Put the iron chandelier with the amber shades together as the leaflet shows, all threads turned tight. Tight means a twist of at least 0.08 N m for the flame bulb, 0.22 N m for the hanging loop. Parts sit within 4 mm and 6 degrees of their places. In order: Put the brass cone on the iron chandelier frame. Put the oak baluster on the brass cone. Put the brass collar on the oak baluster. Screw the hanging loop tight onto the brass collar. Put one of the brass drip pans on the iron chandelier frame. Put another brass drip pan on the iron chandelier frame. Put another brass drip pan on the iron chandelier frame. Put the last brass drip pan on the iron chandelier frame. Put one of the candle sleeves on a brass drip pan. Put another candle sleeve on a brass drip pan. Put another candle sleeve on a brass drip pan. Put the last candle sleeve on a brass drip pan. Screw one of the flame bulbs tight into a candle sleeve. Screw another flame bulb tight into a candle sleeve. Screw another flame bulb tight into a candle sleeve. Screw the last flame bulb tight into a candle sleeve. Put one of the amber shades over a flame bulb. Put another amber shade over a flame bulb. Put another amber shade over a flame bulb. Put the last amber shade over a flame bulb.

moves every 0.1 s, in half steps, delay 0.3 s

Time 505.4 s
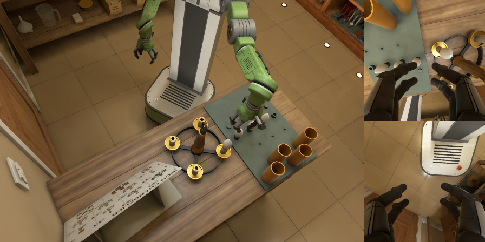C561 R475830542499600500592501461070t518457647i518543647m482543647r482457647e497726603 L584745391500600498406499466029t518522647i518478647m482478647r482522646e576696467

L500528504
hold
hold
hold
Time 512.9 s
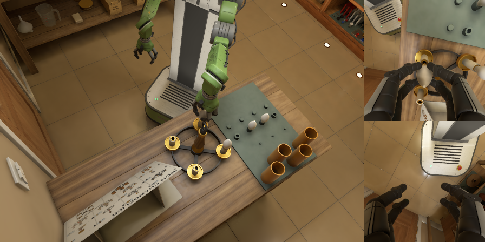C561 R475830542499600500592500461070t518457647i518543647m482543647r482457647e497726603 L546756406499600500567500426009t519512646i518487646m482486646r482514646e562713479

L500508502
L500508502
L500510502
L500498502
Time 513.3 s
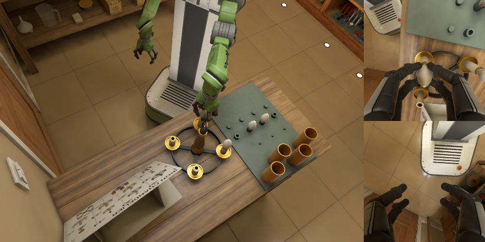C561 R475830542499600500592500461070t518457647i518543647m482543647r482457647e497726603 L546758407499600500567500426009t519512646i518487646m482486646r482514646e563715480

hold
hold
hold
hold
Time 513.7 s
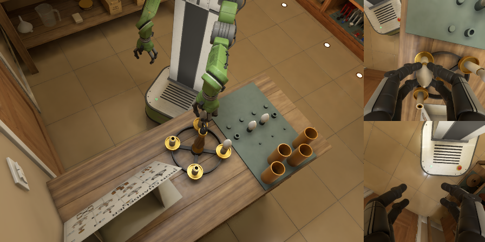C561 R475830542499600500592500461070t518457647i518543647m482543647r482457647e497726603 L546759407499600499567500426008t519512646i518488646m482487646r482514646e563715480

hold
L500498500498506502500
L502500500498544502500t500491496i500512495m500513495r500488495
L502500502500586500500i500513494
L500500500500606500500m500514494
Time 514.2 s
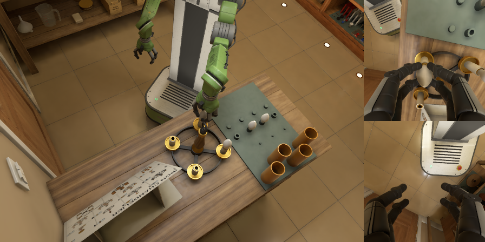C561 R475830542499600500592500461070t518457647i518543647m482543647r482457647e497726603 L546759407499600499566500425009t519512646i518487646m482487646r482514646e563715480

L500500500500608500500i500513495
L502498502500608500500
L500498502498608500500
L500498500498610500500
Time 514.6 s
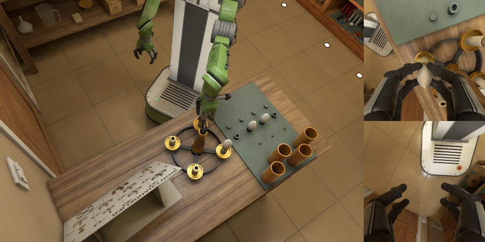C561 R475830542500600500592500461070t518457647i518543647m482543647r482457647e497726603 L546759407498600501510501401007t519511646i518488646m482487646r482514646e563713480

L500498502500610500500
L500498502500610500500
L500500500500608500500
L500498502500608500500
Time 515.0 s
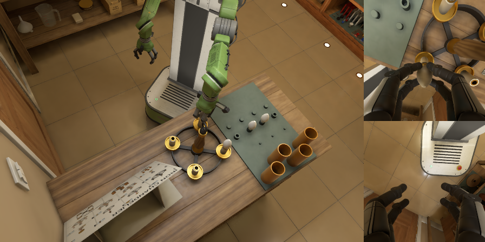C561 R475830542499600500592500461070t518457647i518543647m482543647r482457647e497726603 L546759407499600501435500424007t519511646i518488646m482487646r482514646e563710480

L502498502500610500500
L500500502500608502500
L500498502500602502500i500512495m500512495
L502498502500566500500t499497498i500507497m500507497r500493497
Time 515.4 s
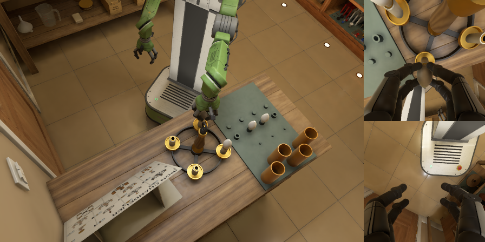C561 R475830542499600500592500461070t518457647i518543647m482543647r482457647e497726603 L546759407501600502401501485007t520511646i518488646m482488646r482514646e562706480

L500500502500526500500t499505500i500497500m500497500r500502500
L500500502500504500500t499511501i500490501m500490501r500508501
L500500504498490502500t499511501i500488501m500489501r500509501
L500500502498454502500t499509501i500489501m500490501r500508501
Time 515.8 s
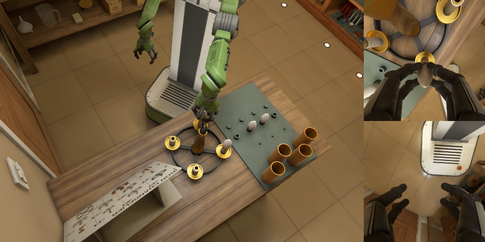C561 R475830542499600500592500461070t518457647i518543647m482543647r482457647e497726603 L546759406501600501415500552008t519512646i518488646m482487646r482515646e562703481

L502500502500418500500t500503500i500495500m500496500r500503500
L502498502500400500500i500499500
L500500502500396500500t500499500i500501500m500501500
L500498502500396500500m500501500
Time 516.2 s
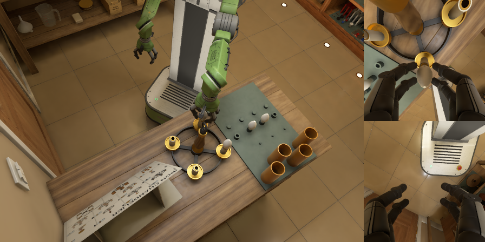C561 R475830542499600500592500461070t518457647i518543647m482543647r482457647e497726603 L546759407500600501405500532031t518524647i518477647m482476647r482523647e563704481

L500498502500396500500
L500498502500398500500
L502500502500398500500
L500498502500396500500
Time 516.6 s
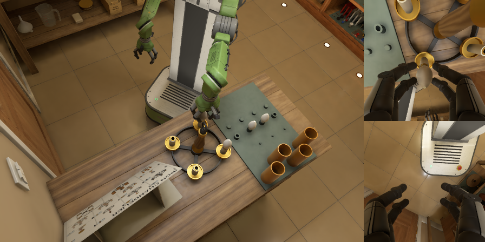C561 R475830542499600500592500461070t518457647i518543647m482543647r482457647e497726603 L546759407499600501410500457031t518523647i518477647m482477647r482523646e563707481

L500498502500396500500
L500498502500398500500
L500500502500398500500
L500498502500398500500
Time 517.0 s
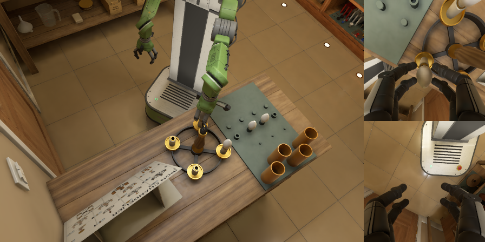C561 R475830542499600500592500461070t518457647i518543647m482543647r482457647e497726603 L546759407499600500465500406030t518523647i518477647m482477647r482523646e563711481

L500498502500396500500
L502500502500396500500
L500500502500398500500
L500498502500398500500
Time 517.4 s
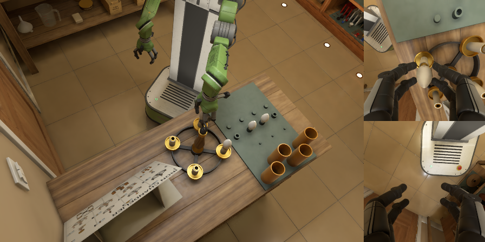C561 R475830542499600500592500461070t518457647i518543647m482543647r482457647e497726603 L546759407499600499540500408030t518523647i518477647m482477647r482523646e563714480

L500498502500396500500
L500498502500396500500
L500498502500398500500
L500498502500398500500
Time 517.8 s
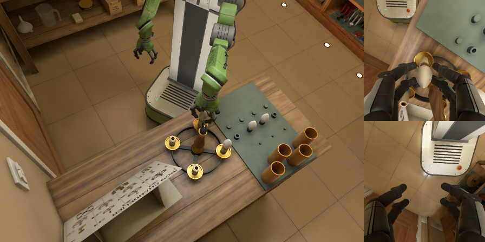C561 R475830542499600500592500461070t518457647i518543647m482543647r482457647e497726603 L546759407500600499593500463030t518523647i518477647m482477647r482523646e562717480

L500500502500396502500
L500500502500396502500
L502498502500398500500
L502498502500398500500
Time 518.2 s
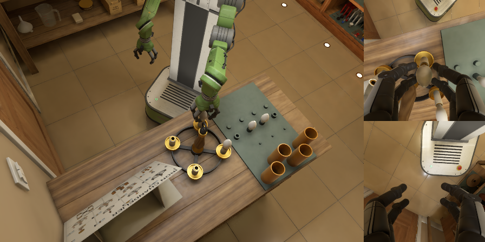C561 R475830542499600500592500461070t518457647i518543647m482543647r482457647e497726603 L546759407501600499596499529030t518523647i518477647m482477647r482523646e562719479

L500498502500398500500
L500498502500396500500
L500498502500396500500t500497500i500503500m500503500r500497500
L500498502500398500500t500495500i500505500m500505500r500495500
